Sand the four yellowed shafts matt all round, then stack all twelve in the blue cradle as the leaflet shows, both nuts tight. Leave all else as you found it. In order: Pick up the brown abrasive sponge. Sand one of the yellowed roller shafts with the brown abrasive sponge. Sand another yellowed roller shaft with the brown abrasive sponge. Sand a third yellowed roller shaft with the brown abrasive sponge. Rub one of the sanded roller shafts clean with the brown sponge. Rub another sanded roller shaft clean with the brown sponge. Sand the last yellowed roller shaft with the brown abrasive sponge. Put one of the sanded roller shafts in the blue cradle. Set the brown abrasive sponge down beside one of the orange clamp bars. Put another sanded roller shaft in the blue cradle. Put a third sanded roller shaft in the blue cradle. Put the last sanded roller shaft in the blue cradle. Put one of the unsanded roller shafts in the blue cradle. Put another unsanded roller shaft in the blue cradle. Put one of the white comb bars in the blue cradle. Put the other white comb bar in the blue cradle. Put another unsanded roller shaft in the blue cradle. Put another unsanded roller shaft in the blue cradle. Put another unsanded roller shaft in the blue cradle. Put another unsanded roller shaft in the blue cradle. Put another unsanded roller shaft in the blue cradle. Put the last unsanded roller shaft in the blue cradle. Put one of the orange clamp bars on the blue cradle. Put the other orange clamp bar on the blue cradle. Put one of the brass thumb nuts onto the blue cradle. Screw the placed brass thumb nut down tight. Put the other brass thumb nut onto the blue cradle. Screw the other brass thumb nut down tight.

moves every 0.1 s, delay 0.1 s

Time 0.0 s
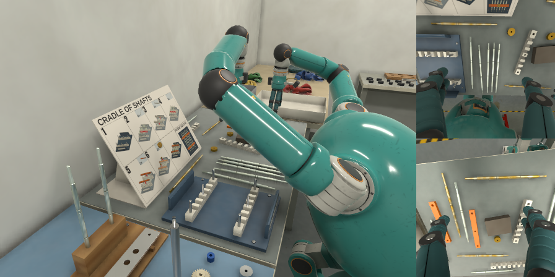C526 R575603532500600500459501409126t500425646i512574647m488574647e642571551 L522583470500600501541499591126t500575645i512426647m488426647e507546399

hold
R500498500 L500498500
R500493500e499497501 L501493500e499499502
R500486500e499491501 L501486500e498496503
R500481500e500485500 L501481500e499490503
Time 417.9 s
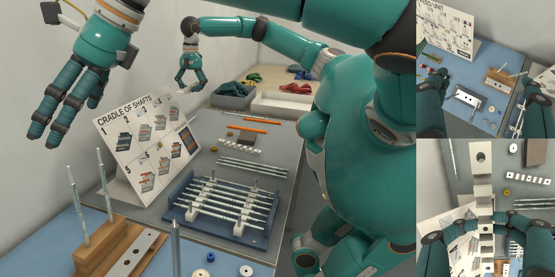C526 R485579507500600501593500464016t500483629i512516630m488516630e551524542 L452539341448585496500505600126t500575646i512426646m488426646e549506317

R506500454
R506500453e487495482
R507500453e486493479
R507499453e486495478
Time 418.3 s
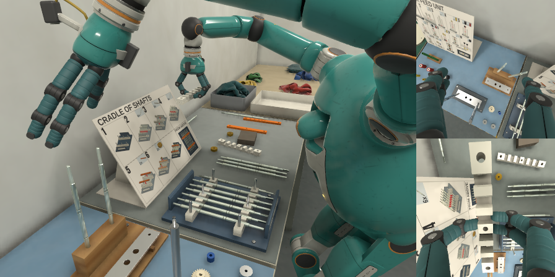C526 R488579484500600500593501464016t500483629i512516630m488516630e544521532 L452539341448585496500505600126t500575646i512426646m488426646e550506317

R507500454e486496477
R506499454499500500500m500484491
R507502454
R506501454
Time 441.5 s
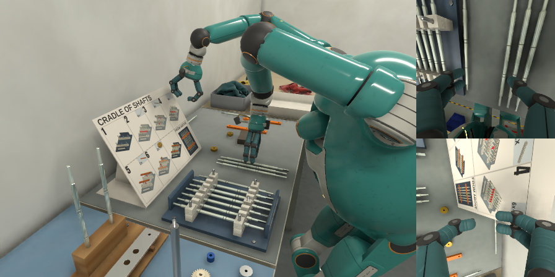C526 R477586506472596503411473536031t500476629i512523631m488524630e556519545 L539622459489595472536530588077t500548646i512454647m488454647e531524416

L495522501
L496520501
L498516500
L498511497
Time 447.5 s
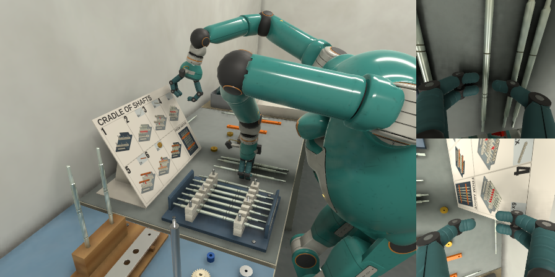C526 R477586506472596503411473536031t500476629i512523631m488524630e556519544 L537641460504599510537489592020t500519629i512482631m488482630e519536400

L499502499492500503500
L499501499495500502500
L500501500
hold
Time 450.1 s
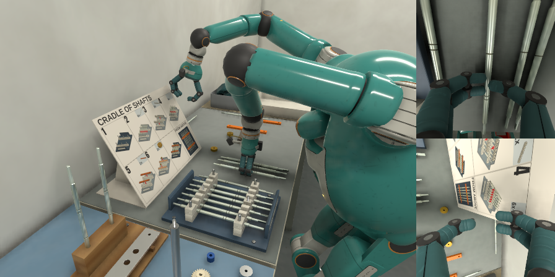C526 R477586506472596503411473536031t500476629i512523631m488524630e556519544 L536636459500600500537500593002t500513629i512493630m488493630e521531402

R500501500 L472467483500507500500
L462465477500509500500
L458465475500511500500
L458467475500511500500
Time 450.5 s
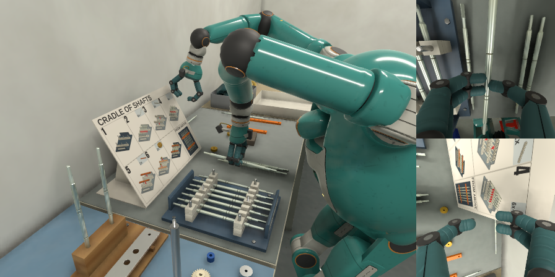C526 R477586506472596503411473536031t500476629i512523631m488524630e556519544 L521621450500600501550500587002t500513629i512493630m488493630e518523386

L461470477500510500500
L471477482499507500500
L481486489499504500500
L491493495500502500500
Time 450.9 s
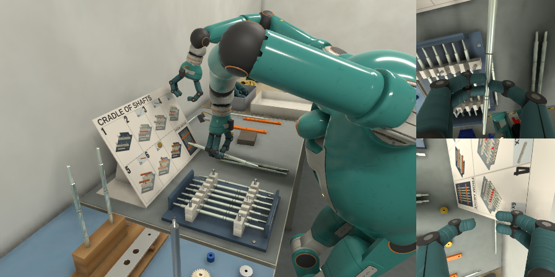C526 R477586506472596503411473536031t500476629i512523631m488524630e556519544 L509611442500600500559500581002t500513629i512493630m488493630e517521375

L497498499500501500500
L500500500
hold
B499500501
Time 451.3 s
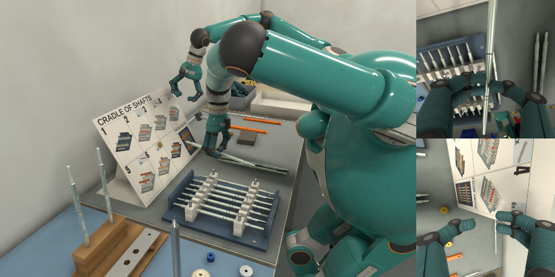C526 R477586506472596503411473536031t500476629i512523631m488524630e556519544 L508611441500600500559500580002t500513629i512493630m488493630e517521374

B493498510
B484495527
B473491545
B466489556
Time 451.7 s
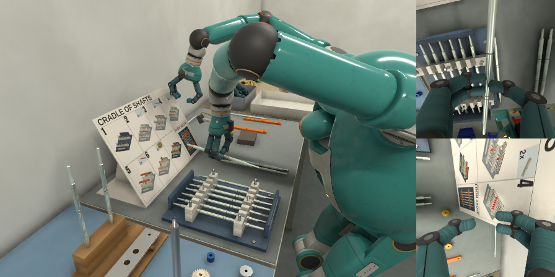C526 R477586497472596501408474529031t500476629i512523631m488524630e554519541 L513611435500600500553500585002t500513629i512493630m488493630e528521369

B464488560
B466488556
B473490546
B483494529
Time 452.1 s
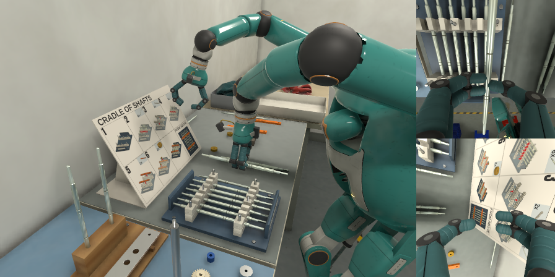C526 R483586478472596496405473514031t500476629i512523631m488524630e551519533 L529610422500600500538500592002t500513629i512493630m488493630e553521359

hold
hold
hold
hold
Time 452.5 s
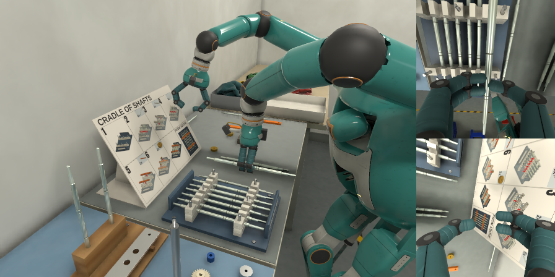C526 R483586475473596496404473512031t500476629i512523631m488524630e550519533 L530611420500600500537500593002t500513629i512493630m488493630e556521358

hold
hold
hold
hold
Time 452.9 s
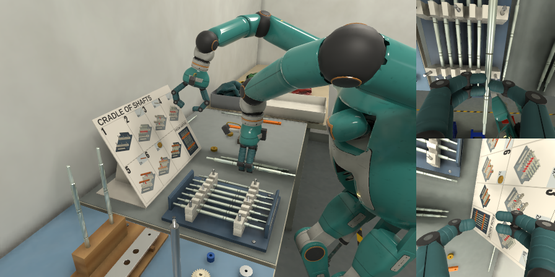C526 R484586476472596496404473512031t500476629i512523631m488524630e551519533 L530611421500600500537500593002t500513629i512493630m488493630e556521358

hold
hold
L494502494
L486505486
L475509474
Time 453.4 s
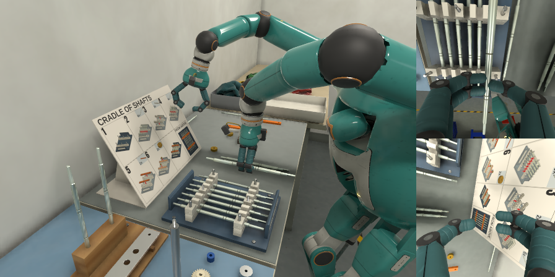C526 R484586476472596495404473512031t500476629i512523631m488524630e551519533 L528611419500600500537500593002t500513629i512493630m488493630e556522356

L466512465
L461514460
L463513462
L472510470
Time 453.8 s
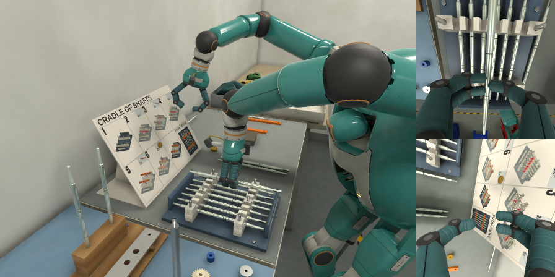C526 R484586476472596495404473512031t500476629i512523631m488524630e551519533 L516616406500600500537500593002t500513629i512493630m488493630e556528350

L482506481
L491502492
L497500498
hold
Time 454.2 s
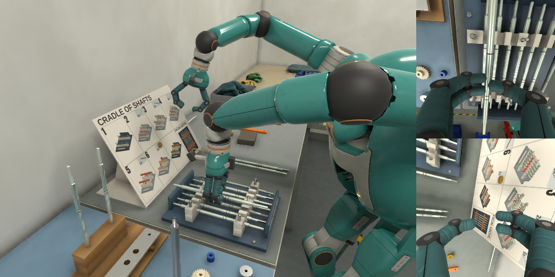C526 R484586476472596496404473512031t500476629i512523631m488524630e551519533 L507619396500600500537500593002t500513629i512493630m488493630e556532347

hold
hold
L500505499
L500511498e499503502
L500517497500501500500
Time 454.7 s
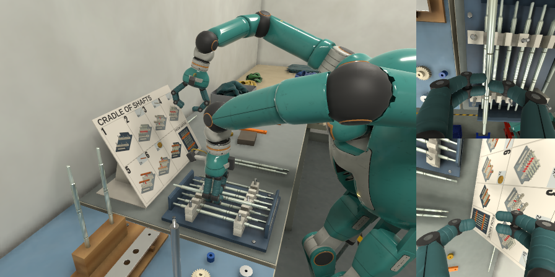C526 R484586476472596496404473512031t500476629i512523631m488524630e551519533 L507621396500600500537500593002t500513629i512493630m488493630e556533348

L500519497499501501500
L500518499
L500513500
L500508500
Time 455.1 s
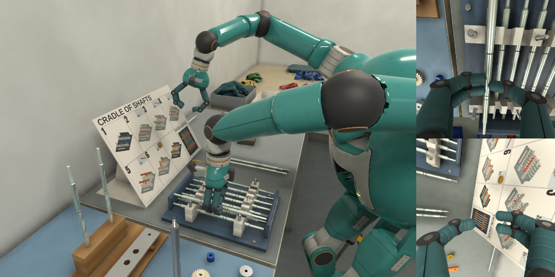C526 R484586476473596496404473512031t500476629i512523631m488524630e551519533 L507628395499600499538501593002t500513629i512493630m488493630e555536348

L501505500
L500503500
hold
hold
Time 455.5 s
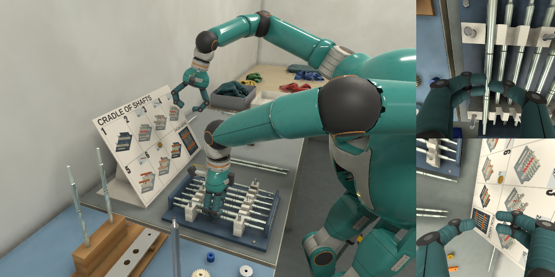C526 R484586476472596496404473512031t500476629i512523631m488524630e551519533 L507631395499600499538501593002t500513629i512493630m488493630e554538349

hold
Lt500491494i500508495m500508495
Lt500500501i500501500m500501500
Lt500502500i500499500m500499500
Lt500503500i500497500m500497500
Lt500503499i500496500m500496500
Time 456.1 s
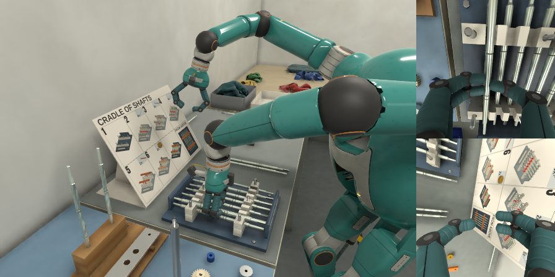C526 R484586476472596495404473512031t500476629i512523631m488524630e551519533 L507630395499600499538501593006t500515630i512492631m488492631e554538349

Lt500506500i500491500m500491500
Lt500505500
Lt500501500i500495500
Lt500498500m500498500
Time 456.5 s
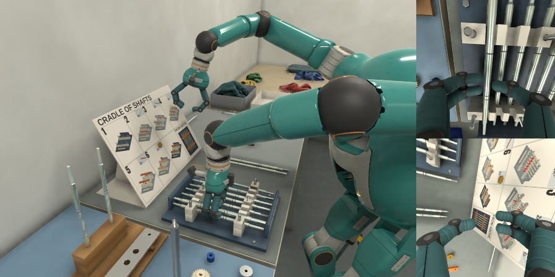C526 R484586476473596496404473512031t500476629i512523631m488524630e551519533 L507631395499600499538501593019t500520629i512484631m488484631e554538349

hold
hold
hold
L500495500t500501501i500499500m500499500
L500488500
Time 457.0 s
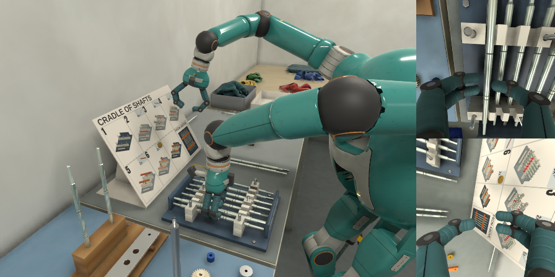C526 R484586476472596495404473512031t500476629i512523631m488524630e551519533 L507631395499600499538501593017t500518629i512484631m488483631e554538349

L500478500
L501471504501502500500t500504500i500496500m500496500
L507477522501512502500t500512500i500488500m500488500
L514488542501523504500t500517503i500480507m500480507
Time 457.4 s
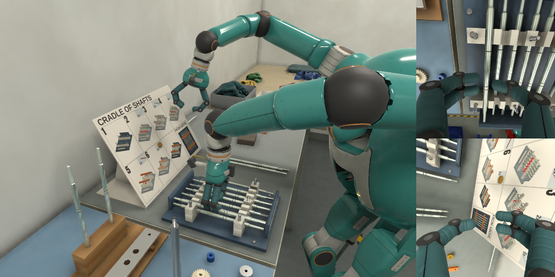C526 R484586476472596495404473512031t500476629i512523631m488524630e551518533 L507621397498600500541501591022t500520630i512481631m488481631e556532348

L518496555501530505500t500518511i500475515m500476515e494493526
L520499561501533506500t500519515i500481514m500481514e493494533
L521502561500533507500
L521502562499534508500t500507506i500496503
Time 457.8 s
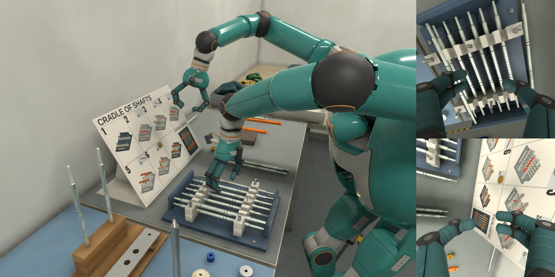C526 R484586476473596496404473512031t500476629i512523631m488524630e550519533 L515619421491600503576505564070t500542642i512456645m488456645e553530362

L520502562499534508500i500499501m500499501
L520502562498533508500
L520503562497533508500t500501499
L521502562497533509500e505502551
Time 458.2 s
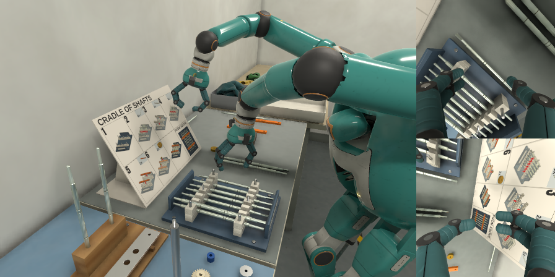C526 R484586476472596496404473512031t500476629i512523631m488524630e551519533 L522620445482598506596516525076t500547646i512454646m488454646e552531376

L520502560496532509500t500501500e509502551
L518502555495529508500
L514501542496522506500
L509501527498514504500
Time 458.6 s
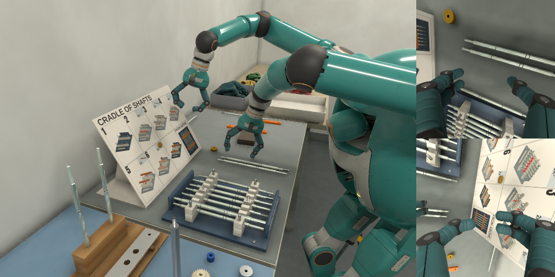C526 R484586476472596496404473512031t500476629i512523631m488524630e551519533 L531621471474596510593528477077t500548645i512454646m488454646e555533398

L504500512500507503500
L501500503
hold
hold
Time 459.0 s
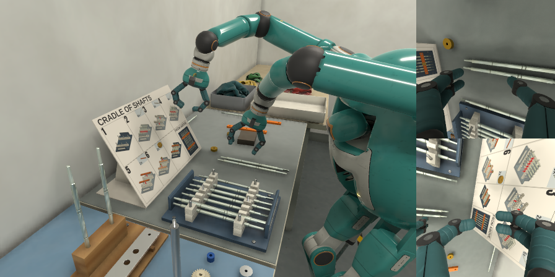C526 R484586476472596496404473512031t500476629i512523631m488524630e550519533 L533621478471595512588531464077t500548646i512454646m488454646e557534404

hold
L499504500
L499510501
L498517502
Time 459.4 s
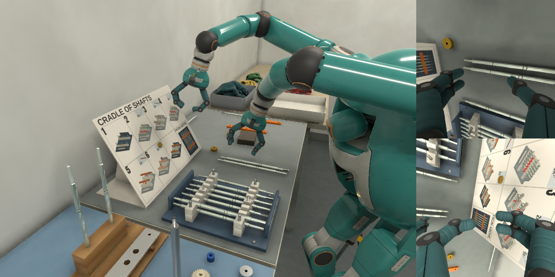C526 R484586476472596496404473512031t500476629i512523631m488524630e551519533 L533622478471595512588531465077t500548646i512454646m488454646e557535404

L497521502
L498521501
L499516500
L499512498
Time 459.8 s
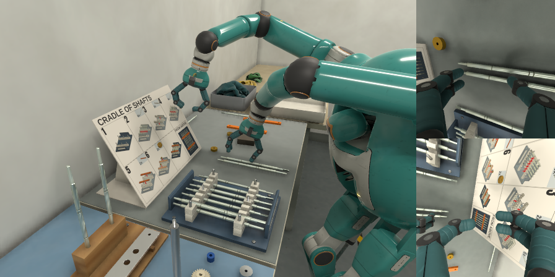C526 R484586476473596496404473512031t500476629i512523631m488524630e551519533 L532631479471595512588531465077t500548646i512454646m488454646e557541406

L498508496
L496504491
L495502487
L494501485
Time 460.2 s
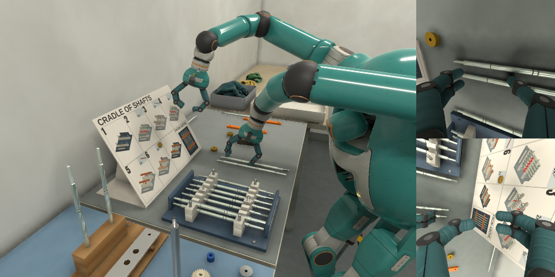C526 R484586476472596495404473512031t500476629i512523631m488524630e551519533 L530634475471595512588531465077t500548646i512454646m488454646e556542404

L494500486
L496500489
L497500492
L498500496
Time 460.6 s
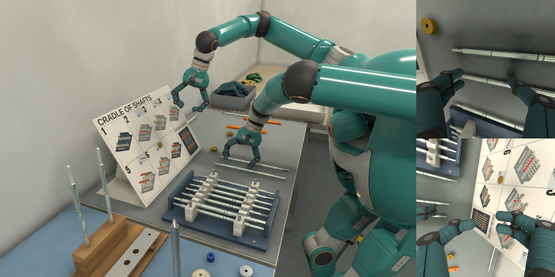C526 R484586476472596495404473512031t500476629i512523631m488524630e551519533 L528634471471595512588531465077t500548646i512454646m488454646e554541399

hold
L500500500
hold
L500499500
L500494500
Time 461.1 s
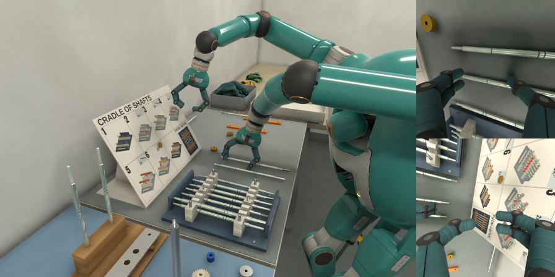C526 R484586476472596496404473512031t500476629i512523631m488524630e551519533 L528634470471595512588531465077t500547646i512454646m488454646e554541399

L501489501500499499500t500496498i500505497m500505497
L502484501501494498500t500491492i500512487m500512487
L503483500502487496500t500489488i500514485m500514485
L505489497504475493500t500488486i500511488m500511488
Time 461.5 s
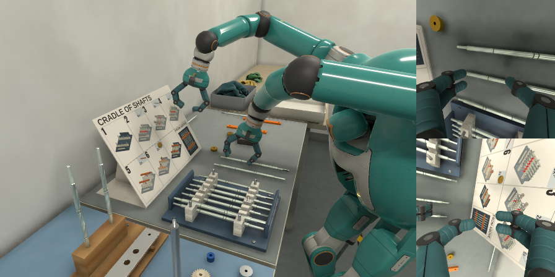C526 R484586476472596495404473512031t500476629i512523631m488524630e551519533 L529627470473596511592529474057t500539639i512465637m488465637e554538398

L506497494506463490500t500490490i500510494m500510494e499500497
L507501493506457488500i500510498m500510498e499501498
L508502493505455488500i500511499m500512499
L508502493503455489500t500497500i500505500m500505500
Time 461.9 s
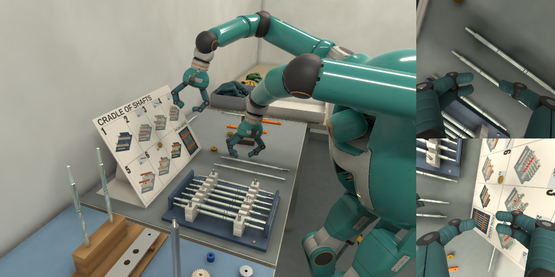C526 R484586476473596496404473512031t500476629i512523631m488524630e550519533 L532627468483598507595515526037t500529629i512475631m488475631e554538397

L508502492502455490500t500495501i500505500m500505500
L508502493500456490500t500493501i500503500m500503500
L507502494499459491500t500494500
L506502496499469494500t500495500
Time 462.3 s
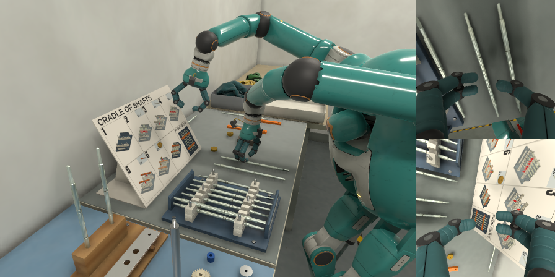C526 R484586476472596495404473512031t500476629i512523631m488524630e551519533 L536628464497600501554501584025t500523630i512481631m488482631e553540397

L504502497499480496500t500496500
L502501498499490498500t500499499i500503499m500502499
Lt500498500i500501500m500499500
Lm500499500
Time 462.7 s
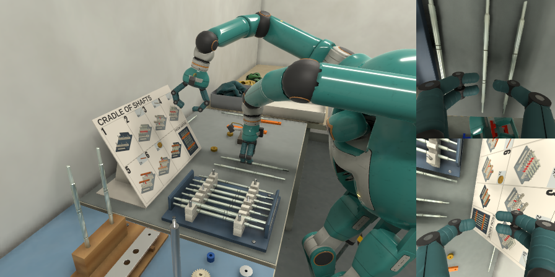C526 R484586476472596496404473512031t500476629i512523631m488524630e551519533 L537628463500600500537500593020t500520629i512483630m488483630e553540397

Lt500499500i500499500m500499500
hold
Li500499500
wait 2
L500504500
L500509500
L500517499
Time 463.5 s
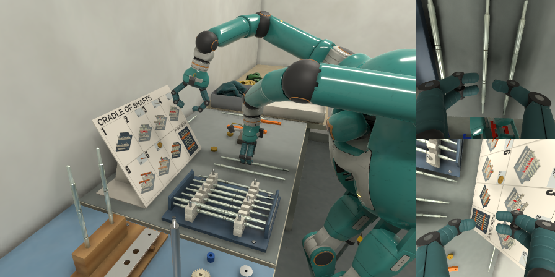C526 R484586476472596496404473512031t500476629i512523631m488524630e550519533 L537630463500600500537500593020t500519629i512482630m488482630e553541397

L501523498
L501523499
L500519500
L500515500
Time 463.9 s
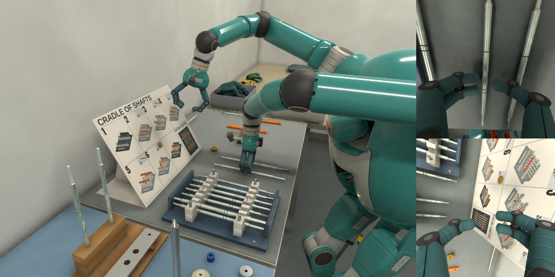C526 R484586476472596496404473512031t500476629i512523631m488524630e550519533 L537638463500600500537500593020t500519629i512482630m488482630e553546398

L501510500
hold
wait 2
Lt500495500i500504500m500505500
hold
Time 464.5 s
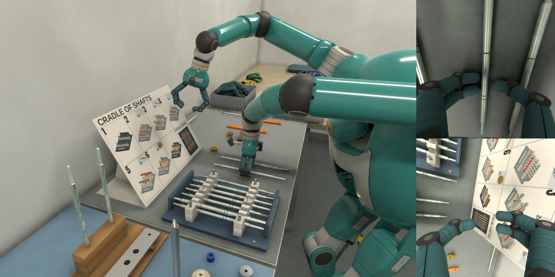C526 R484586476472596496404473512031t500476629i512523631m488524630e550519533 L538642463500600500537500593020t500519629i512482630m488482630e553549399

hold
Lt500497501i500504501m500504501
Lt500498501i500504501m500504501
Lt500497501i500504501m500505501
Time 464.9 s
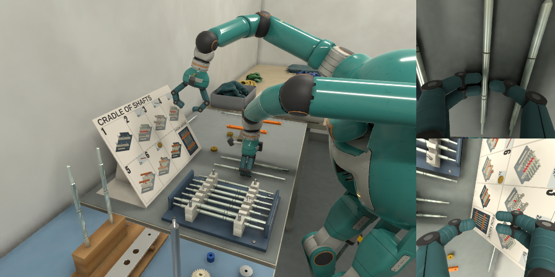C526 R484586476472596496404473512031t500476629i512523631m488524630e550519533 L538642463500600500537500593010t500514629i512487630m488487630e553549399

Lt500497500i500505500m500505500
Lt500501500i500501500m500501500
L500502500t500494496i500505497m500506497
Lt500487490i500510493m500511492
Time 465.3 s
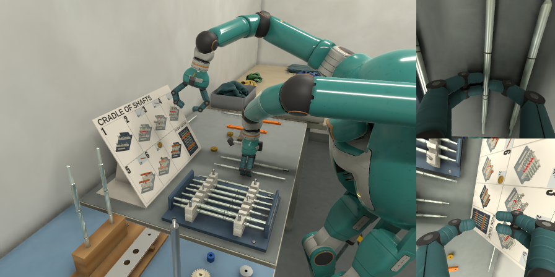C526 R484586476472596496404473512031t500476629i512523631m488524630e550519533 L538642463500600500537500593006t500513630i512489631m488490631e553549399

Lt500482486i500514490m500515490
Lt500483488i500514492
Lm500515492
hold
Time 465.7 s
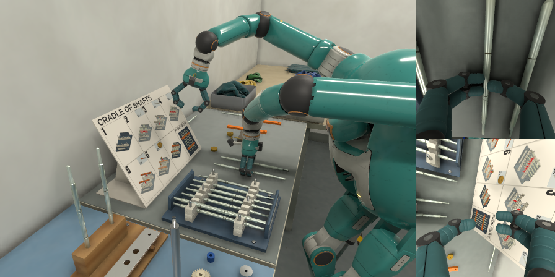C526 R484586476472596496404473512031t500476629i512523631m488524630e550519533 L538642463500600500537500593002t500511628i512491629m488491629e553549399

hold
L500498500
L500493500e501492500
L500483500
L498473497
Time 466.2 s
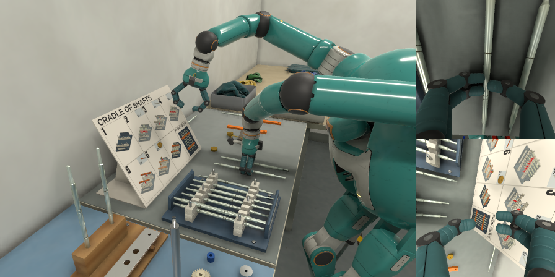C526 R484586476472596495404473512031t500476629i512523631m488524630e551519533 L538640463500600500537500593002t500511628i512491630m488491630e553548399

L494461488498500501500
L489450479497500501500
L487445472496500501500
L485447468495500501500
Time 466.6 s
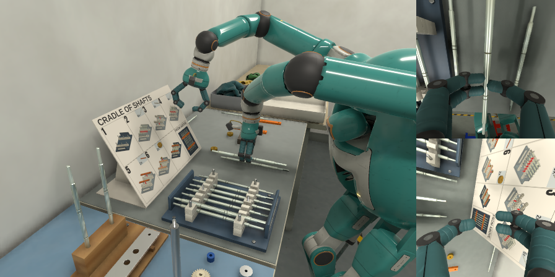C526 R484586476472596495404473512031t500476629i512523631m488524630e551519533 L534619455498600496537504593002t500511628i512491630m488491630e553532390

L482459463495500502500
L479473456494500502500
L476488449492500503500e502486473
L473497444491500503500e502490474
